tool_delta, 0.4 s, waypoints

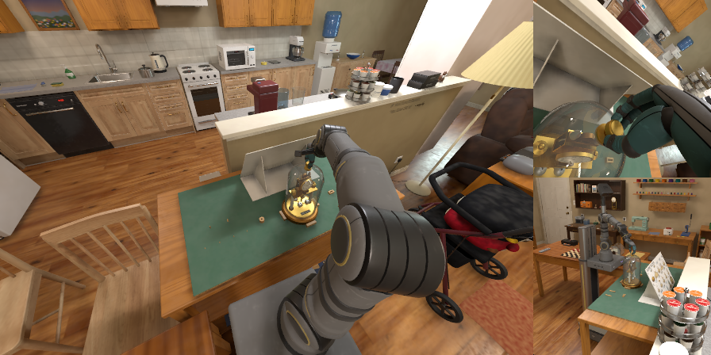R 160 414 525, 0 100 9, 6 -9 99, 16, tips 13 23 104, 20 53 105, 6 52 105. Base. Camera 711, 0 68 73, 100 0 0

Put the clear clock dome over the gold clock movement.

R500500501500500500507t500497500i500503500m500503500 B500501500
